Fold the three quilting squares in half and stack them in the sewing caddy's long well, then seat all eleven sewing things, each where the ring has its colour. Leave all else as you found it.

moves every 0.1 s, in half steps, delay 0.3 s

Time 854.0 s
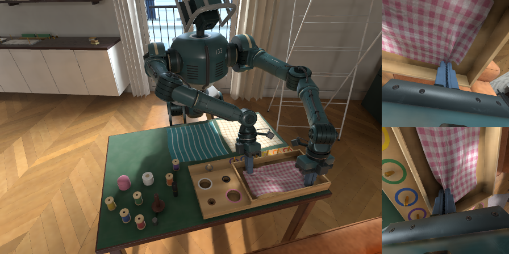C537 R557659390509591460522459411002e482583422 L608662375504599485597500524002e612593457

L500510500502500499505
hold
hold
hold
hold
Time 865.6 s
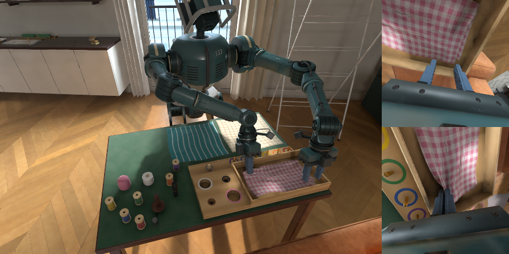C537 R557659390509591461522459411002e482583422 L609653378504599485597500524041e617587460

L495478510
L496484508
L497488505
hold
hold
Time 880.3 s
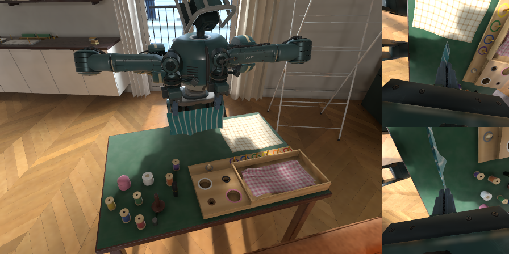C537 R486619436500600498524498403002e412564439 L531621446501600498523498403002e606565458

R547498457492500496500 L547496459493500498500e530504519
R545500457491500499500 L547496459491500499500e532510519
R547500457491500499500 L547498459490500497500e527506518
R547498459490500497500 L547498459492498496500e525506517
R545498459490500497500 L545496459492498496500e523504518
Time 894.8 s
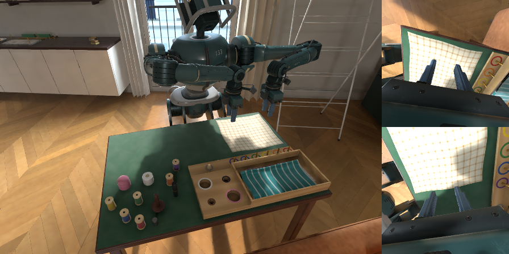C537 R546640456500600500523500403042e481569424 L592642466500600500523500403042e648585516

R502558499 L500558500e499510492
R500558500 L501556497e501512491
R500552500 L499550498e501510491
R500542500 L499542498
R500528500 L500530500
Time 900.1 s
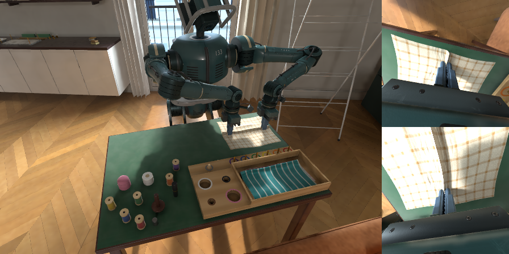C537 R547663456500600500524500403002e485582423 L591665465500600500524500403002e647590512

L503508501500500500505
hold
hold
hold
hold
R499502498 L503502501
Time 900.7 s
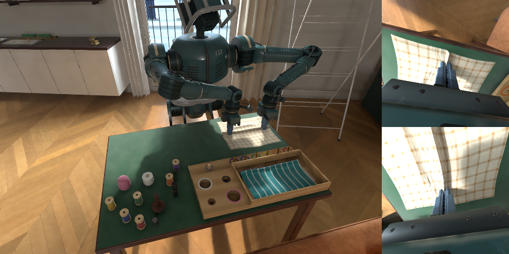C537 R547663456501600500524500403002e485582423 L591665465500600500524500403002e647590512

R499496498 L503494501
R497484499e501486502 L501484502
R498474501e499478503 L500476500
R500474500 L500474500
R500474500 L501474502
R500472500 L500472500
R498470501 L500470500
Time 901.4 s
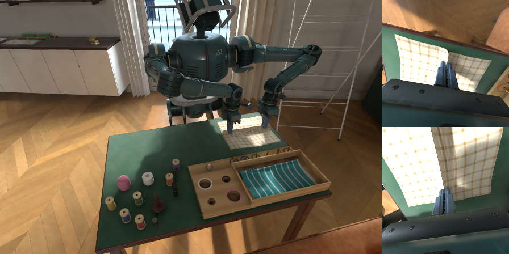C537 R547659456500600500524500403002e484578423 L591660465500600500524500403002e647589514

R500466500 L502466499
R500460500 L500462500
R499454498 L501458502
R499452498 L501452502
R500450500 L500450500
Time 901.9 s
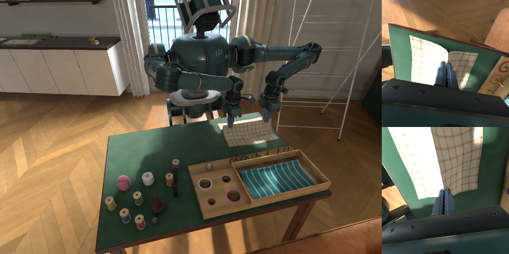C537 R547648456500600500524500403002e482573423 L591650465499600500524500403002e648587515

R500448500 L502448499501500497500
R500448500 L503450501
R499448498 L501448502
R499448498 L500450500e499482498
R499450496 L501452497e499478498
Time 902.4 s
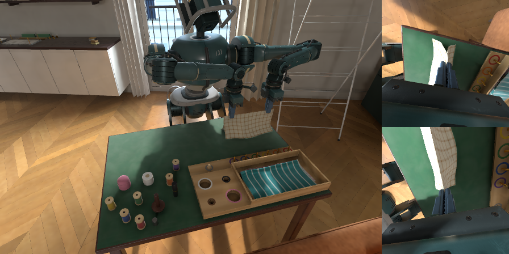C537 R547635456501600500524500403002e480566424 L592637465500600500524500403002e647584516

R501456491 L502456493
R501462485 L504462486500500500500
R505470471496500501500 L506468473497500499500
R506476460492500501500 L506476462493500498500
R508486449489500498500 L509486451490500497500
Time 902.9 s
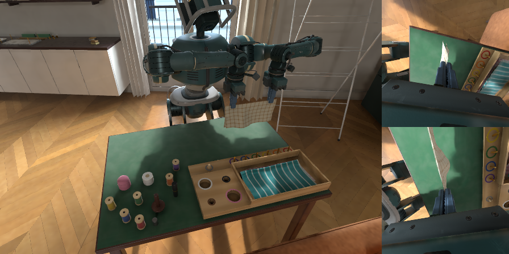C537 R547622454501600500524500403002e477561426 L592624464500600500524500403002e647579514

R509494440489500498500 L512492443490500497500
R510498437491500499500 L511496439489500498500
R510498437491500499500 L512498437489500498500
R510498435489500498500 L512496437489500498500
R509498434489500498500 L512496435490500497500e492492471
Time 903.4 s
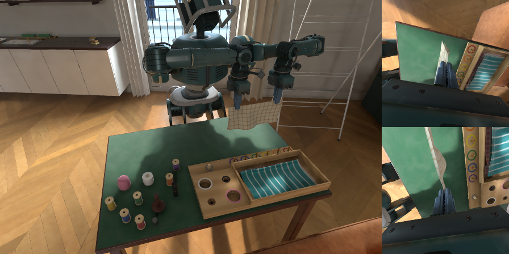C537 R550618440502600492524492403002e476560426 L594620450502600492524492403002e645577507

R511498433489500498500 L512498435490500497500e490488472
R512500435489500498500 L512498437489500498500
R510500437489500498500 L513496439489500498500
R510500437489500498500 L512496437489500498500
R509500440491500499500 L511500439490500497500
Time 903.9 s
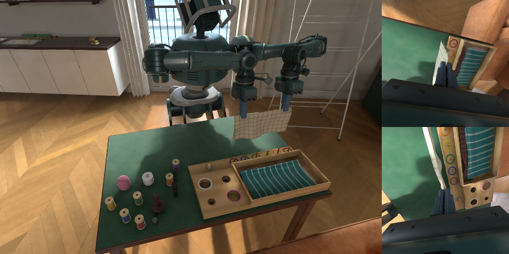C537 R553617422504598482524482405002e475561425 L597619432504598483523482404002e643575499

R509502444491500499500 L511502444490500497500
R510504448491500499500 L511502450490500497500
R508504455491500499500 L510502454490500497500
R508504455490500497500 L510504454491500499500
R508506455490500497500 L510504454493498498500e492496484
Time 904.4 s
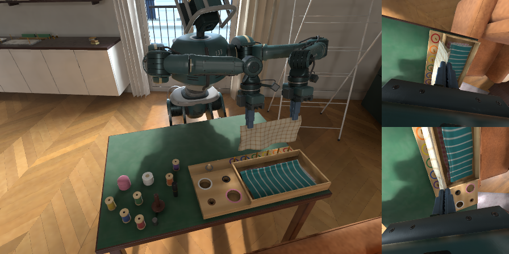C537 R556617405506596474523473407002e477563425 L600619415506596473522473406002e640575492

R509506453493500498500 L510506454493498498500
R507506453493500498500 L510504454490500497500
R508506455491500499500 L509506457492500496500
R508506455491500499500 L511504456493500498500
R508506455491500499500 L510504454491500499500
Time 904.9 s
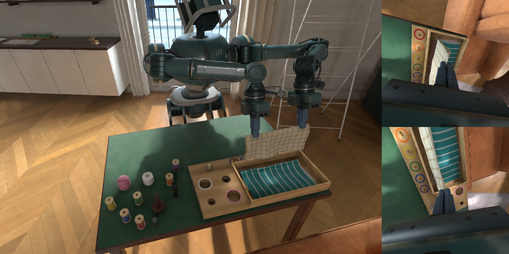C537 R558618394508594468523466409002e479565425 L602620404508594467522466409002e638575486

R508506455491500499500 L510506454491500499500
R507506453493500498500 L510504454492500496500
R507506453493502498500 L510504454492500496500
R508506455491502499500 L510504454491500499500e484496478
R508506455491500499500 L511504456491500499500e485496480
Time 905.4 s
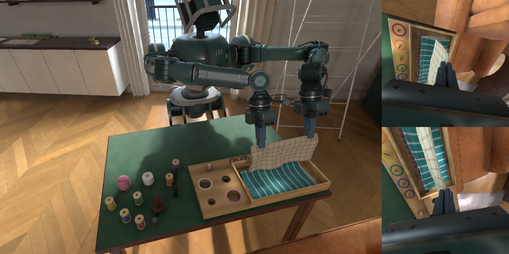C537 R560619380510591460522459411002e483568425 L605621390510591460521459411002e634576480

R507504459493500498500 L508504461493498498500e488506483
R507504464493500498500 L507504466495498497500e488506483
R506504473 L508502474495500497500
R504502482496500499500 L504502482
L504502492
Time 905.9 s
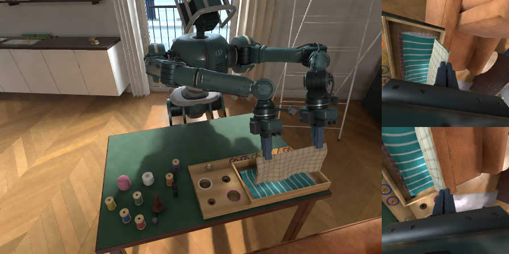C537 R562620369511588455521453414002e488572426 L607622380511588455521453414002e630577474

R499502498
hold
hold
hold
hold
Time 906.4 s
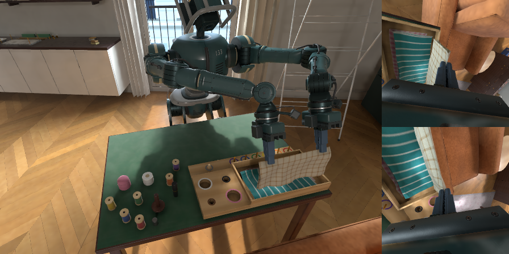C537 R563621368511588453521452415002e489572426 L607622378511588454521452414002e629577473

hold
hold
hold
hold
hold
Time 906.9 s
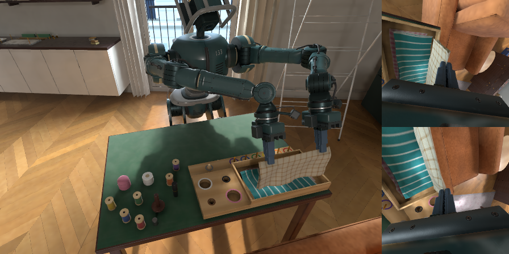C537 R563621368511588453521452415002e489572426 L607622378511588454521453414002e629577473

hold
hold
hold
hold
hold
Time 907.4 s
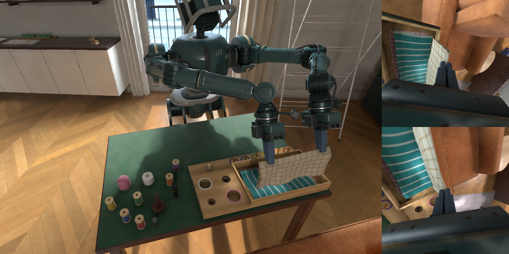C537 R563621368511588453521452415002e489572426 L607622378511588454521453414002e629577473

R499506498 L501506497
R501512496 L503512495
R501520491 L502520493
R501526491 L501526491
R501528491 L503528490
R502528493 L503528490
R501526497 L503526495
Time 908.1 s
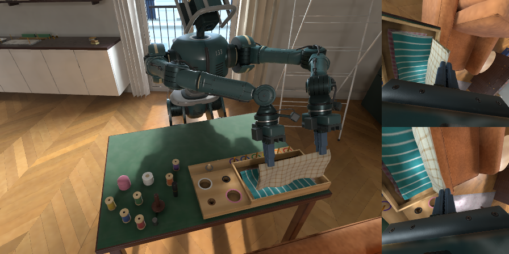C537 R563624366511588453520452415002e490575426 L608625377511588454521453414002e629579472

R500524500 L501522502
R499522504 L500520506
R496520508 L498520507
R496518514 L498520511
R495518516 L497518516
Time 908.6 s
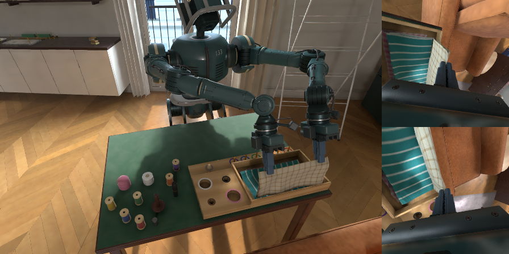C537 R563631366511588453520452415002e491579426 L608633376511588454521453414002e629582472

R496518518503500501500 L496518520
R496518518 L496520520503500501500
R494518521 L496520520
R494518521 L496518520
R494518521502500499500e490494497 L496518520e508498510
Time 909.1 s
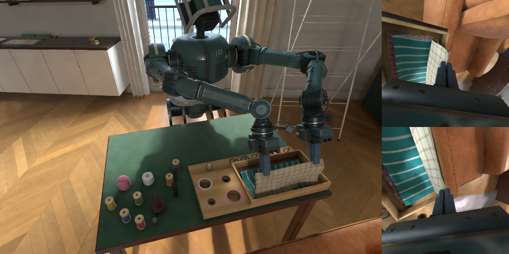C537 R562636369511588454521453414002e488579424 L607637380511588454520453414002e631584474

R496518518 L496518518
R494518519503500501500 L496518520502500499500
R494518521 L496518520
R494518521 L496518518503500501500
R496518518503500501500 L496518518
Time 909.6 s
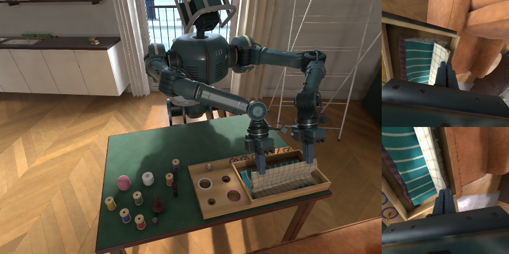C537 R561641375511589455521454414002e485579423 L606643385511589455521454414002e633585477

R496518518 L496518518
R496516518 L498518518502500499500
R495514516502500499500 L498516518
R495514516 L496516518503500501500
R495516516503500501500 L497516516
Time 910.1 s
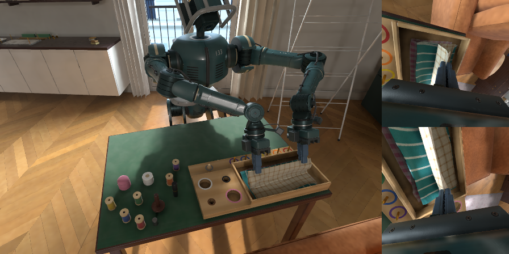C537 R560646380510589457521455413002e483579423 L604648391510589456521455413002e635587480

R495516516 L497516516502500499500
R496516518503500501500 L497516516502500499500
R495516516 L496516518503500501500
R495516516503500501500 L496516518503500501500
R497516516 L497514516
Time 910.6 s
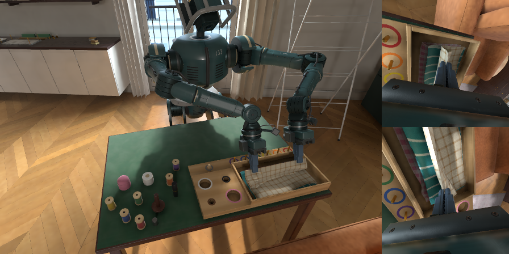C537 R558651386510590458521457412002e482580422 L603653396510590458521457412002e636588481

R497514516 L496514514502500499500
R496512514502500499500 L498512513
R497508510 L499510509
R498506507 L498506507
R499502503501500502500 L499504504502500499500
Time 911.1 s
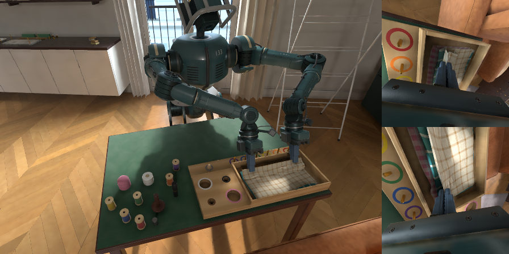C537 R557655390510591460521459412002e481582422 L602656400510591460521459411002e638590483

hold
R500500500
hold
hold
L501498502
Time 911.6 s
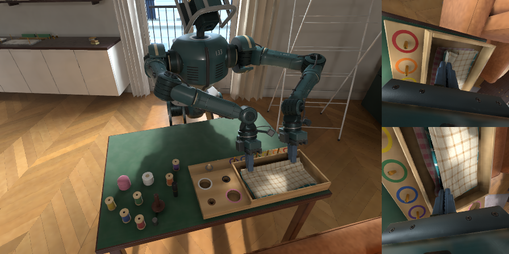C537 R557656391510591461522459411002e481582422 L602658401510591461521459411002e638590483

R501500502497500499500 L499498504498498501500
R499500504 L500498506
R499498503497500499500 L498500507497500499500
R499500503 L498500507
R499500504498500501500 L499500509497500499500
L500500506
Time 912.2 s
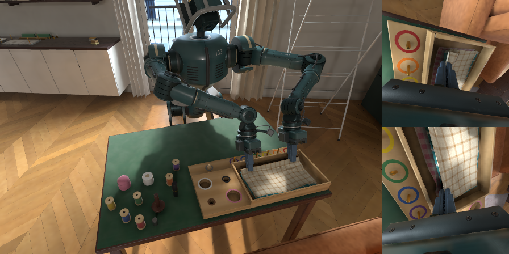C537 R557656391510591459521458412002e481582422 L601657402510591459521458412002e638590485

R499500503498500501500 L499500504
hold
hold
hold
hold
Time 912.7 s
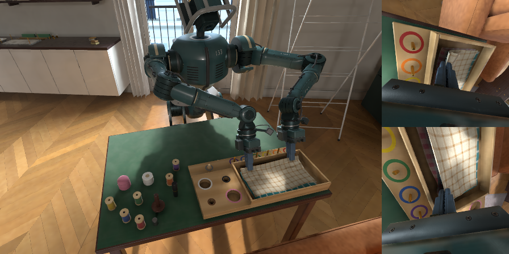C537 R557656392510590458522457412002e481581422 L601657404510590458521457412002e639590486

R499500498500500500514 L500500500498500501514
hold
L500500500500500500500
R501500502
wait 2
R500498500 L500498500
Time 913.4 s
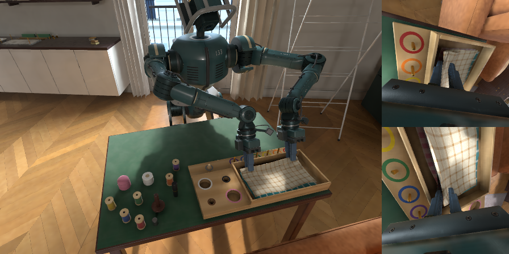C537 R557656392510590458521457412016e481581422 L601657404510590458521457412016e639590486

R501496502 L498496501
R499494503502500499500 L499494503502500499500
R499490504503500501500 L499490504504500501500
R499488504503500501500 L499488504
R500488506504500501500 L500488506503500501500
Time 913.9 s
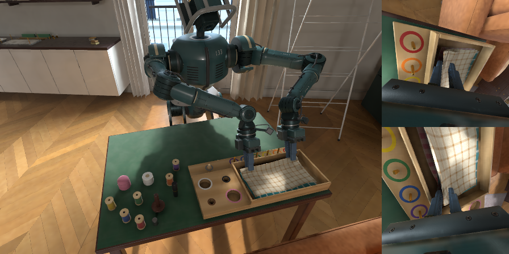C537 R557655392510590459521457412016e481581422 L601656404510591459521457412016e639590486

R498488507 L498488507e501488504
R496486508 L497486510
R495484510 L498484511
R498484511 L499484511
R499484511 L497484510
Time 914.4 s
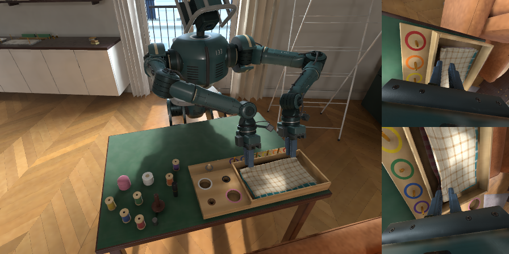C537 R556651394510591460522459411016e480578422 L601653406510591460522459411016e639587487

R499484509 L497486510
R498480507504500501500 L498480507504500501500
R499472503511500502500 L499472503511500502500
R499466498514500504500 L499466498516500503500
R501464496516500503500 L501464497518500502500
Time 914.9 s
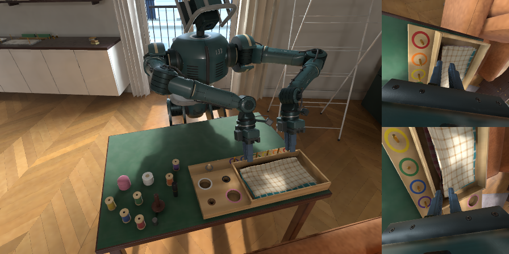C537 R556647397509592462522460411016e479575422 L600648409509592461522460411016e640586489

R501464496516500505500 L501462497516500505500
R501464496516500505500 L501464497516500505500
R501466497516500505500 L501466496516502503500
R501470496514502504500 L501470496514502504500
R501474497511500502500 L499474498511500502500
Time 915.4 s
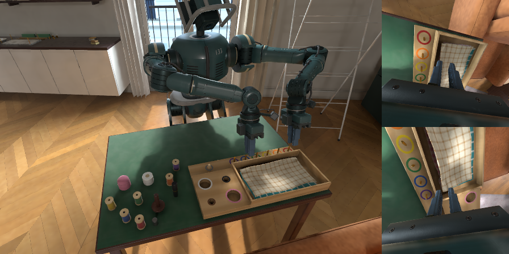C537 R556637396506597476523475406016e479573422 L600638408506597476523475406016e638581484

R499482498507500502500 L500482500509500501500
R499490498504500501500 L499490498
hold
hold
R500500500
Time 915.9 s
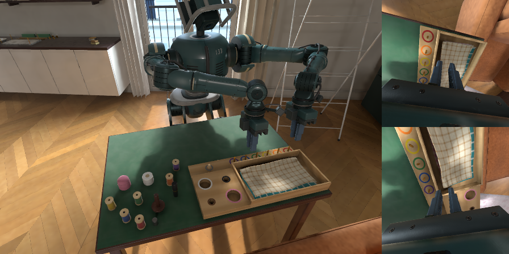C537 R556630395504599485523485404016e481572423 L600632407504599485523485404016e635579481

hold
R494500500500504500526 L504500507
R482502502501510497500 L510498516503498501500e508492516
R466502505503518495500 L515496526
R449504507501526491500 L521492537502500499500
R442504509501532491500 L524490547504500501500
R442504509503532490500 L525492549
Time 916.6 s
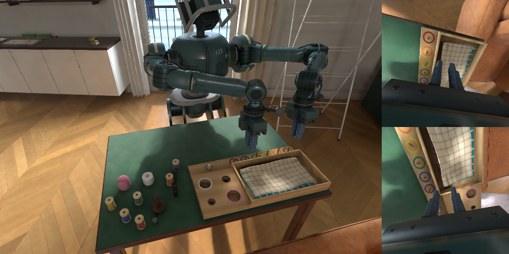C537 R553631396504599486518486403035e477572422 L602632409503599486524486404016e637578484

R444504508505532490500 L526494546503500501500
R439506508503532490500 L526494546504500501500
R439504508503532490500e432492504 L526492546
R442504509503530490500 L526492546504500499500
R442504509503530490500 L527492548504500501500
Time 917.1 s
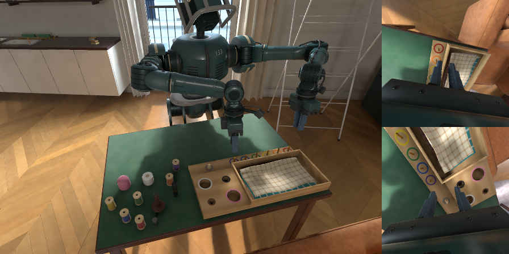C537 R537632398510599486487488402042e457571420 L609630422502599489524489404016e643579496

R441504507503532490500 L524492547
R441504507504532492500 L524492547504500501500
R441506507504532492500 L526494546
R441508507503532490500 L526494546504500501500
R443508507503530490500 L524492547
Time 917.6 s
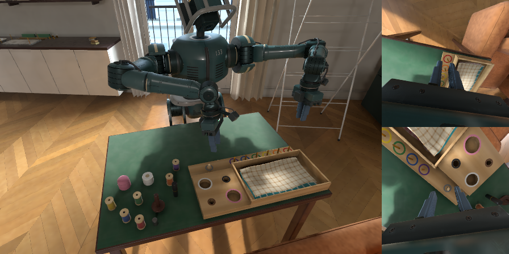C537 R519633401515598485455493411042e438571423 L616627436502600492524492403016e646581508

R444512504504532492500 L527492548504500501500
R446518503503532495500e451506523 L527492548504500501500
R449522500501532497500e463500521 L526492546504500501500
R451522498500532500500e468508517 L526494546
R451524498500534500500e470514517 L526494546504500501500
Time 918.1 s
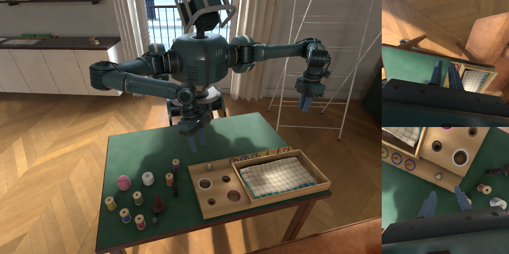C537 R505636402518597483432500427042e422573429 L623625448501600495524495403016e648584522

R453528497500534500500e474512515 L524492547
R455528498501532502500 L524492545504500501500
R460524499501528502500 L522494539
R468520498500522500500 L519496532
R476514498500516500500 L514496523502500499500
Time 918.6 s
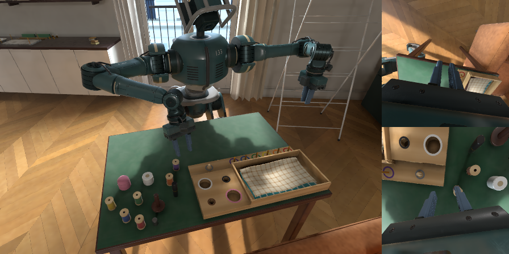C537 R491643401512597478411500455042e413576434 L630623462500600499524499403016e647587534

R485508499500510500500 L507498515
hold
hold
hold
R502506499
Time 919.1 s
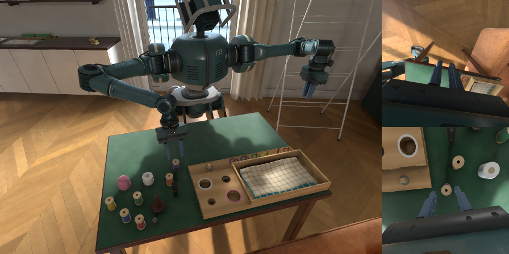C537 R485647401509597477406501467042e410578436 L633622468500600500523500403016e646588539

R502514499
R502520499
R502524499
R501524497
R500522500
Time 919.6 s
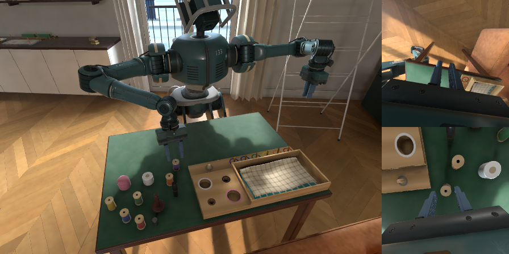C537 R485650401509597477406500467042e411579435 L633622468500600500524500403016e646588539

R500520500
R500518500
R500512500
R500508500
hold
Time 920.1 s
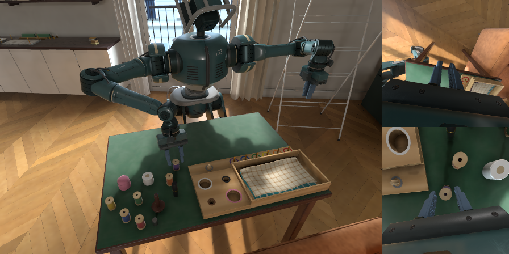C537 R485656401509597477406501467042e412582434 L633622468500600500524500403016e646588539

hold
hold
R500500500500500500497
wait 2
R500500500500500500497
hold
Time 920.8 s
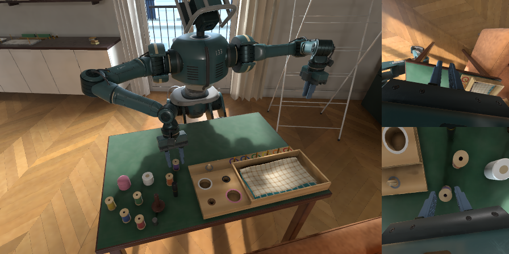C537 R485656401509597477406500467039e412582434 L633622468500600500524500403016e646588539

R500500500500500500497
hold
R500500500500500500497
hold
R500500500500500500497
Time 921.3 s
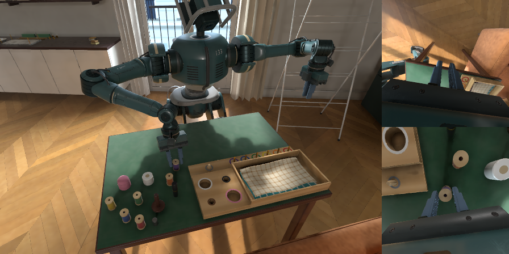C537 R485656401509597477406500467033e412582434 L633622468500600500524500403016e646588539

hold
R500500500500500500497
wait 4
R500490500
R500478500e503486501
R500464500e499478504
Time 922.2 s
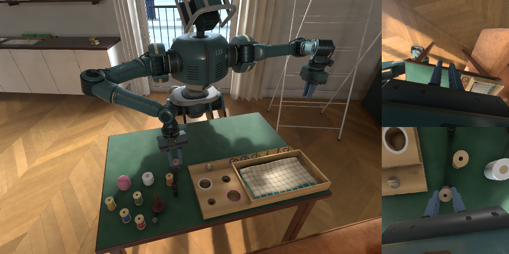C537 R485656401509597477406500467026e412582434 L633622468500600500524500403016e646588539

R500454500
R500450500 L500498500
R502450499
R510458499501498502500
R522466501501496502500
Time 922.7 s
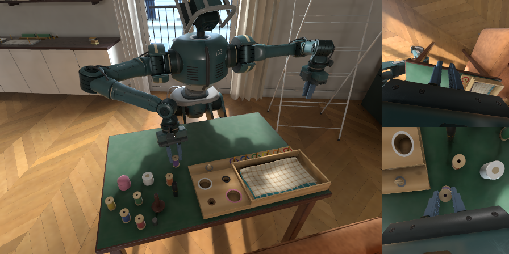C537 R485646401509597477406500467026e411578436 L633622468500600500524500403016e646588539

R548478505500488500500
R570492508500482500500
R580500507500480500500e564486464
R582500506499480498500
R583498508499480498500
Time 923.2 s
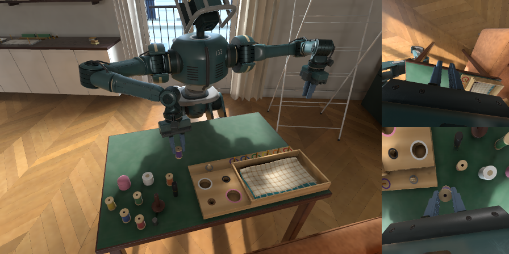C537 R493639402510597478408500460026e418574431 L633622468500600500524500403016e646588539

R582500510500480500500
R584500510500478500500
R581500509500478500500
R583500508499480498500
R583500508499480498500
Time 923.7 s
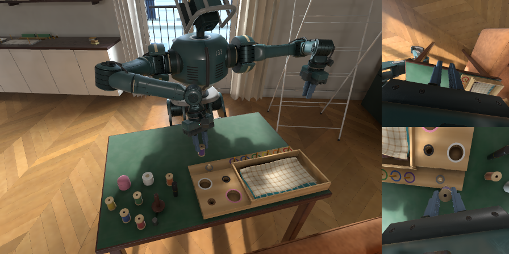C537 R516639404513597480418500443026e437572423 L633622468500600500524500403016e646589538

R581500509500480500500e571500491
R578502507500480500500e572500495
R559510505500486500500
R535516503499492498500
R515518501499496498500 L500500500
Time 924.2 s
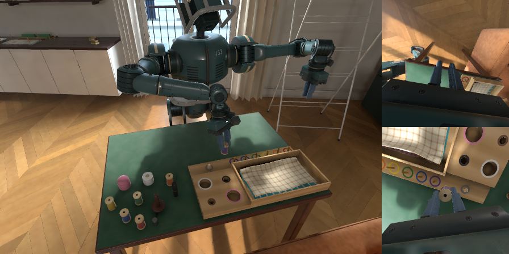C537 R539638406517597483430500428026e457573420 L633622468500600500524500403016e646588538

R504520501
R501516502
R498512501
hold
hold
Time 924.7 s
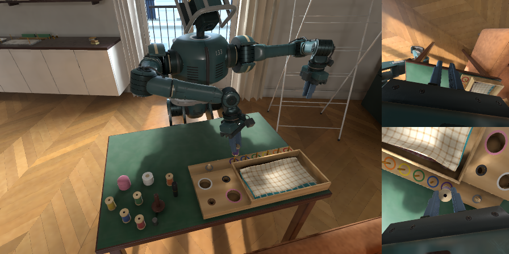C537 R546643407518597484434500424026e462576419 L633622468500600500524500403016e646588539

hold
R500502500
R502504499
R501508502
R501510502
R500510500
